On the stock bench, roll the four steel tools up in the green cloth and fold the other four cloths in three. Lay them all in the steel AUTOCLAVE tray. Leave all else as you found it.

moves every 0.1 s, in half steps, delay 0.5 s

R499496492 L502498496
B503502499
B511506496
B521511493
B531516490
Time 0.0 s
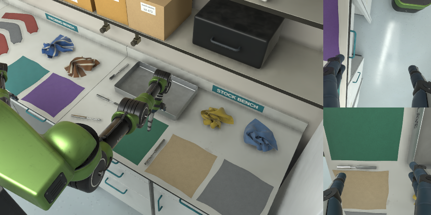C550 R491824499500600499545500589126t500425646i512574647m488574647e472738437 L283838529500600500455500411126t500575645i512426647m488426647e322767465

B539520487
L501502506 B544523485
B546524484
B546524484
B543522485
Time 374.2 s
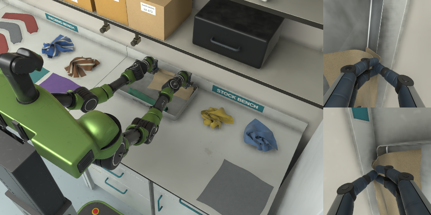C550 R536839577534577554456564437000t500492645i512505646m488502646e477793456 L488839607534576555537436567000t500502644i512495646m488498646e404793502

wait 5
R499488494 L496486496
R499480494 L496478496
R499472494 L496470496
R497466494 L496468496
R497466494 L496466496
R497464494 L496466496
R497466494 L495466494500502500500
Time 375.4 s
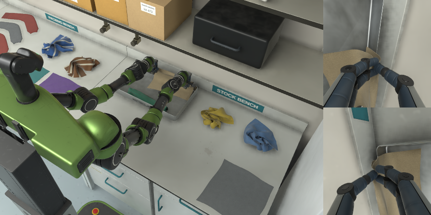C550 R536839577534577554456564437000t500492645i512505646m488502646e476794456 L488839607534576555537436567000t500502644i512495646m488497646e404793502

R497466494500498500500 L497466494
R498468496 L495468494
R497472494 L498470496
R498480496 L498478496
hold
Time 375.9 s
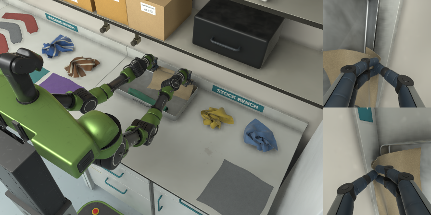C550 R536833577534577554456564437000t500492645i512505646m488502646e476795455 L488833607534576555537436567000t500502644i512495646m488497646e403794501

hold
hold
R500496496
hold
hold
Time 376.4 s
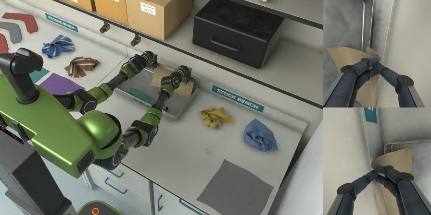C550 R536828576534577555457564437000t500492645i512505646m488502646e476796454 L488828607535577554538436566000t500502644i512495646m488498646e403795501

hold
hold
R500498498
L498498500
R500498498
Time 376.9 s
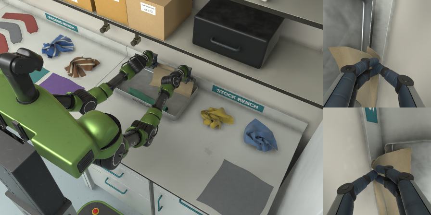C550 R536827576534577555456564437000t500492645i512505646m488502646e476796454 L488827607535576554538436566000t500502644i512495646m488498646e403795501

hold
hold
hold
hold
hold
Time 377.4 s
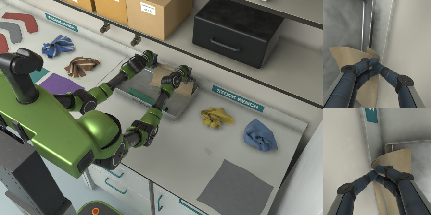C550 R536828577534577555456564437000t500492645i512505646m488502646e476796454 L488827607535576554538436566000t500502644i512495646m488498646e403795501

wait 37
R496488496 L496492496
R493478493500502500500 L494484497
R489470491502504500500 L492476497
R485464488502504502500 L491472495
R482464484502504502500 L489470493500500502500
R480464482502504502500 L487470491
R475470476502504502500 L487470489
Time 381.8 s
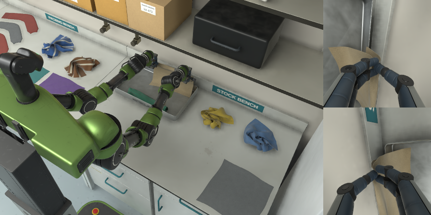C550 R536827576534577554456564437000t500492645i512505646m488502646e476796454 L488827607535576554538436566000t500502644i512495646m488498646e403795501

R473476475502504502500 L485472488
R471480471502504502500 L482474486
R471486469500504504500 L478480482
R471490469500504504500 L478484480
R470492467 L476488478
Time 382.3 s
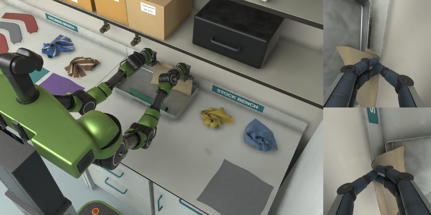C550 R532820574535576555454565439000t500492645i512505646m488502646e473799452 L486822606534577554538436566000t500502644i512495646m488498646e402797500

R470492467502504502500 L477490476
R470494467 L475492476
R472494467502504502500 L477492476
R472496467 L477494476
R472496467500502502500 L477494476
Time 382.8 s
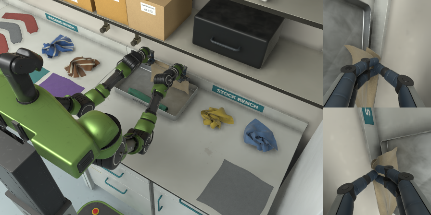C550 R528818569534577554451564441000t500492645i512505646m488502646e471802448 L483818603534577554538436566000t500502644i512495646m488498646e400799498

R472498467500502502500 L477496476
R475496468 L480498478
R477498472500502502500 L484498482
R484498480 L489498487
hold
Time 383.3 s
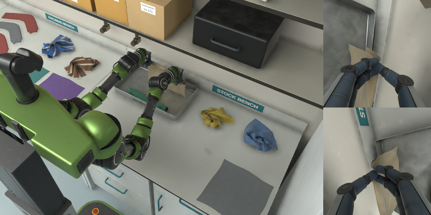C550 R522817563535576555449564443000t500492645i512505646m488502646e467807443 L479817599534577554538436566000t500502644i512495646m488498646e396803494

hold
hold
R500498498
hold
hold
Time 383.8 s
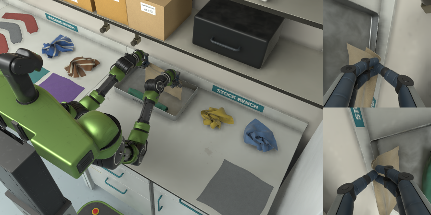C550 R518817558534577554448564443000t500492645i512505646m488502646e464810438 L476817596534577554538436566000t500502644i512495646m488497646e393807491

R500498498
R502506502 L502506500
R505514508 L504512504
R509522513 L507520509502502500500
R512526517 L509524513
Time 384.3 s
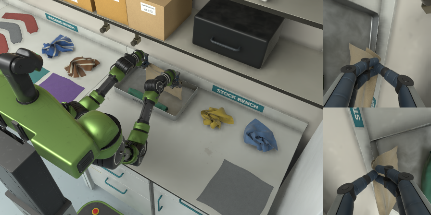C550 R517817557534577554448564443000t500492645i512505646m488502646e464811438 L475817595534577554538436566000t500502644i512495646m488497646e393807491

R514528521500498498500 L510528515
R514528521 L510526517500500500500
R516526522 L510526517
R516526522 L510526519
R516526522 L510528517
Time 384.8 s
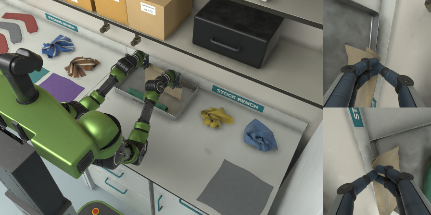C550 R518819559534577554448563443000t500492645i512505646m488502646e465810439 L476819596534577554539436566000t500502644i512495646m488498646e393806491

R514526523 L510528519
R515526525500498498500 L510526519
R515526525 L510526519
R516526522 L510526519
R516524522500498498500 L510526519
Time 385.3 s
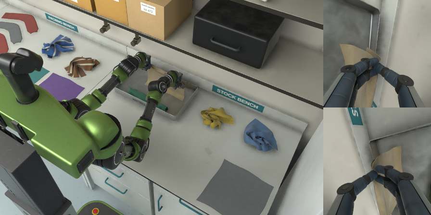C550 R522825564534577554449564443000t500492645i512505646m488502646e466808442 L479825600534577554539436566000t500502644i512495646m488498646e395804494

R516526522 L510528517
R516524522500498498500 L510526517
R516526522 L510526517
R516524522500498498500 L510526517
R516522520 L510522515
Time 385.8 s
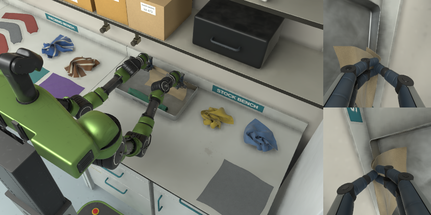C550 R525831569535577554450564442000t500492645i512505646m488502646e468805446 L481831604534577554539436566000t500502644i512495646m488498646e397801497

R514518519 L507520511
R509512511500498500500 L505512508
hold
L498498498
hold
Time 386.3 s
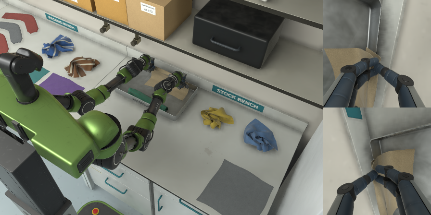C550 R528836574535576554451564441000t500492645i512505646m488502646e471800451 L483837609534577554539436566000t500502644i512495646m488498646e400797501

R498496496
hold
hold
hold
hold
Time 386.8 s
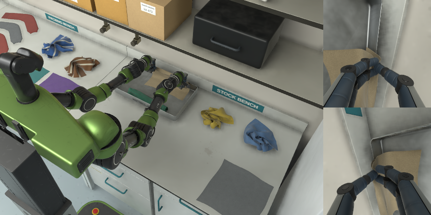C550 R530839577534576555452564441000t500492645i512505646m488502646e473797454 L485839610534577554539436566000t500502644i512495646m488498646e402794503

L495494494
hold
hold
hold
hold
hold
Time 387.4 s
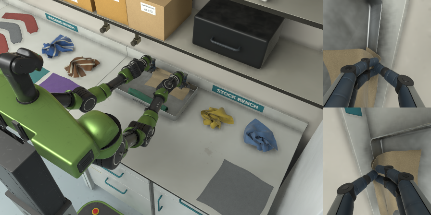C550 R530839577534576555452564441000t500492645i512505646m488502646e473797454 L485839610534577554539436566000t500502644i512495646m488498646e402794503

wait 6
R497498490498498500500 L493498491
R494502484496498498500 L488498483498498500500
R494506479494496499500 L483502476
R491510475494496501500 L483504470496498500500
R491512475494498501500 L481508468496498500500
R491516475 L483510470496498500500
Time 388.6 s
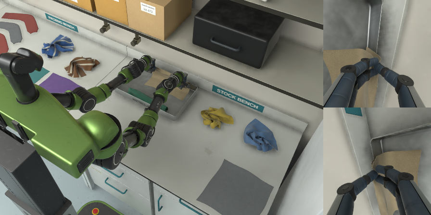C550 R530839577534576555452564441000t500492645i512505646m488502646e473797454 L485839610534577554539436566000t500502644i512495646m488498646e402794503

R490516477496498500500 L483514472496498500500
R490520477496498500500 L483516474496498500500
R490518479496498502500 L485518473496498502500
R490520481 L485518473
R492520481496500502500 L485520475496500502500
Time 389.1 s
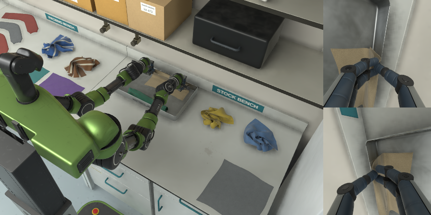C550 R529841573533578553453562437000t500492645i512505646m488502646e472799452 L482840605534578553538437568000t500502644i512495646m488497646e399798499

R492520483494500503500 L486520477496500502500
R492520483 L486522477494500503500
R492522483494498503500 L488522479494498503500
R492522485494498503500 L488524479494498503500
R492522485 L490526481494498503500
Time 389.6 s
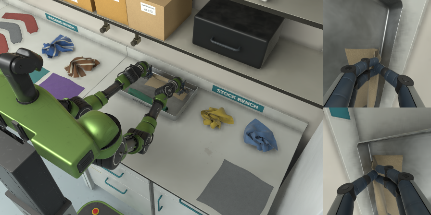C550 R527845569532580551453560435000t500492645i512505646m488502646e471802448 L479844600532579552538439570000t500502644i512495646m488497646e397803495

R493524487494500503500 L490528483494500503500
R493524489494500503500 L490528485494500503500
R495522490494500503500 L491528489494500503500
R495520492494500503500 L493524491494500503500
R497514494 L495516494
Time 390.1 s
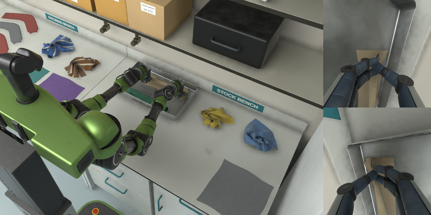C550 R525850567530582548452557433000t500492645i512505646m488502646e470804447 L477849596531582549538442572000t500502644i512495646m488497646e395805493

L498506496498500502500
hold
L498498498
hold
hold
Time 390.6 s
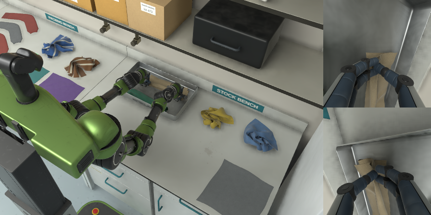C550 R524855565529585545452553431000t500492645i512505646m488502646e470804447 L476855594529584546539446574000t500502644i512495646m488497646e394806492

hold
hold
L500498500
hold
hold
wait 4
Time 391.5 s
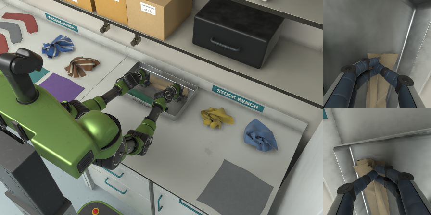C550 R524856565529585544451553430000t500492645i512505646m488502646e470803447 L476856594528585545540447575000t500502644i512495646m488497646e394806492

hold
hold
hold
hold
hold
L498498498
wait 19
R497500494502500500500 L497500494
R495502492 L495502492
R495504490 L493504489
R493502491502500500500 L493504489502500498500
R493502489 L493504489
R493502491504500500500 L493504491
R495502492 L495502492
L495500494
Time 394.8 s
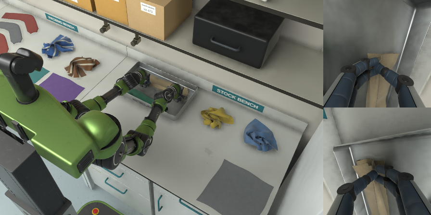C550 R524856564529585545451553431000t500492645i512505646m488502646e470804447 L476856594528585545540447575000t500502644i512495646m488497646e394806492

hold
R500498496
hold
hold
hold
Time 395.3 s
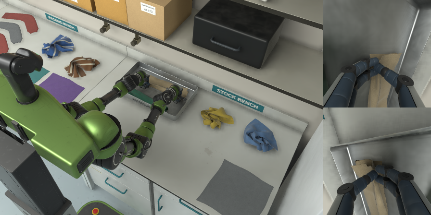C550 R523857563529584546451554432000t500492645i512505646m488502646e469805445 L475857592529584546539446574000t500502644i512495646m488497646e393807490

hold
R500496498t500518490i500487493m500488493 L500496498t500485491i500513493m500510494
R500494498498500498500t500506496i500498498m500500498 L500494498t500498497i500502497m500500498
R500492498t500494500i500509500m500512500 L500492498t500512501i500491500m500489501
R500492498t500490501i500512501m500515501 L498492498t500516502i500488501m500486502
R500492496498498500500t500488501i500513501m500515501 L498492498t500515502
R498492496t500493501i500507501m500508501 L498492496500500502500t500508501m500493501
R497492494498500502500i500502500m500502500 L498492496
R497492494 L498492496498500502500
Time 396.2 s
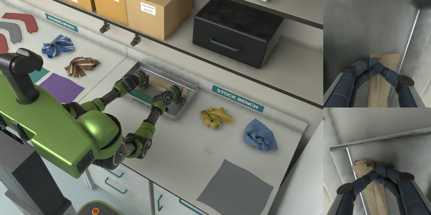C550 R523857563529584546452554431000t500492644i512506646m488503646e469806444 L475857592529584546539446574000t500503644i512494645m488496645e393807490

L498494496
Rt500501500
hold
hold
R499492490498500500500 L491492493498498500500
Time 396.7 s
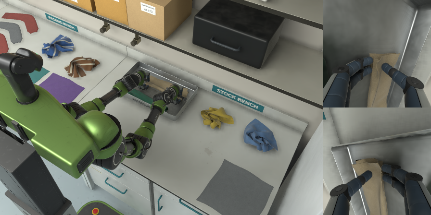C550 R523856563529585545452553431019t500481646i512518647m488518647e469806444 L474856592528584546540446574018t500518646i512483647m488483647e393807490

R496484482496500502500 L485486488496498502500
R491472475492500505500 L478474482492500505500
R489462471489500507500 L478466478489500507500
R485456471487500509500 L479456476487502507500
R485450473485500510500 L484450478485502510500
R486446477485500510500 L488446481485502510500
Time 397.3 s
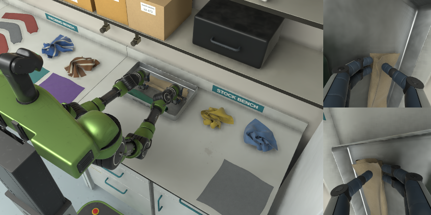C550 R523856562528585545451553430018t500482646i512517647m488517647e469806444 L474855592528585545540447575018t500518646i512483647m488483647e393808490

R486444479483500512500 L490444483483502512500
R488444481481500512500 L490442483481502512500
R488444483481500512500 L490444485481500512500
R490450485481500512500 L493450487481500512500
R493460489485500510500 L495458490485500510500
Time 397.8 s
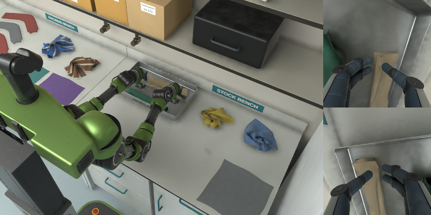C550 R521849557524589539449546427018t500482646i512517647m488517647e468808441 L470849588524589539542454578018t500518646i512483647m488483647e391809488

R495472492 L495472494
R497486494494500503500 L498484496
hold
hold
hold
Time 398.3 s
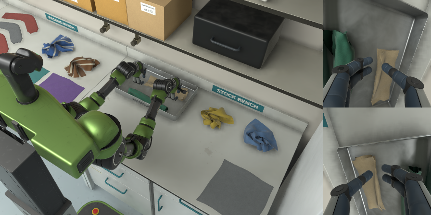C550 R518839554517595528446533423018t500482646i512517647m488517647e469806444 L468839585518594528545467583018t500518646i512483647m488483647e393807491

hold
hold
hold
R500500500 L500500498
hold
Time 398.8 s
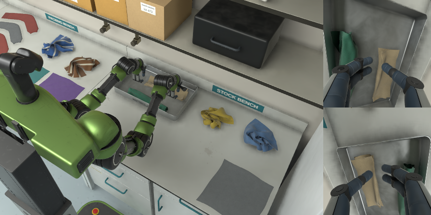C550 R518836553515596523445527421018t500482646i512517647m488517647e470804446 L468836584515596524546472584018t500518646i512483647m488483647e394805493

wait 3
R501496486498502502500t500493500i500507500m500507500 L500496484498500502500t500507500i500493500m500493500
R501492474 L503492470496502502500
R502490458496504504500 L505490451494502505500
R502490445494504505500 L508488437492502505500
R503490435492506505500 L508488425491502507500
R505490427491506507500 L511488412489502507500
R502490417491508507500 L512492402489504507500
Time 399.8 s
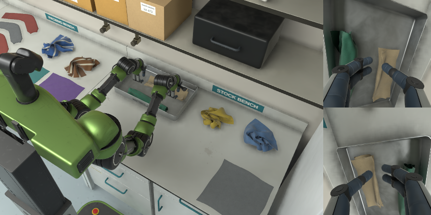C550 R518836553515596523445527421020t500481646i512518647m488518647e470804446 L468836584515596524546472584021t500519646i512482647m488482647e395805493

R501492409491508509500 L513492394489504507500
R500494401489508509500 L513494388487504509500
R498496400489508509500 L512496384487502509500
R496498398489508509500 L514496384489502509500
R493500396489508509500 L514500384489504507500
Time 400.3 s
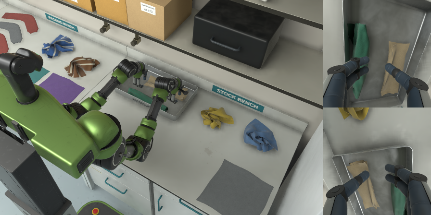C550 R519834543512597519441523422032t500475646i512524647m488524647e470808441 L470834572512598518548478585032t500525646i512476647m488476647e395807488

R491500396489508507500 L512502384491504507500
R489502397490508505500 L512506384490504505500
R487508397492508505500 L512510384492506505500
R485512397492508505500 L512514386492506505500
R486516399492508505500 L510518386
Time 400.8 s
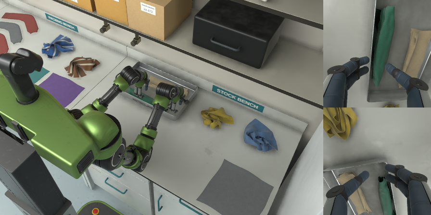C550 R519833524507599512436514424032t500475646i512524647m488524647e469813431 L472833550507599511551487585032t500525646i512476647m488476647e395811480

R484518405492508505500 L511520388494504505500
R483520411492508505500 L511522394494504503500
R484518419 L510522402494504503500
R485518429494506503500 L507520413494504503500
R486516437494504503500 L506518423
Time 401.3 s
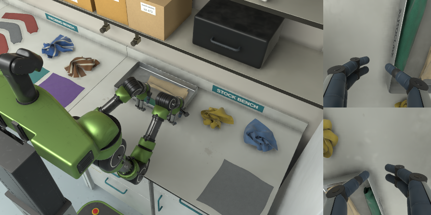C550 R517834503504600506432507427032t500475646i512524647m488524647e465818419 L475835527503600505554494584032t500525646i512476647m488476647e394814471

R487514447496504502500 L505514435496502502500
R488512457496504502500 L505512447496502502500
R491508471 L501508466
hold
hold
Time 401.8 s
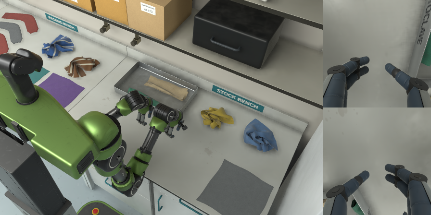C550 R514838486501600503428503431032t500475646i512524647m488524647e460822407 L478839507501600502557498582032t500525646i512476647m488476647e392816464

L498500498
hold
hold
hold
hold
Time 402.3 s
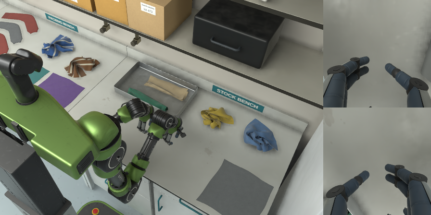C550 R512841478500600500426500432032t500475646i512524647m488524647e456823402 L479841497499600500558500582032t500525646i512476647m488476647e391817461

R496498498
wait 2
B500498500
B500492500
B500484500
B500475500
B500467500
B500459499
B500452499
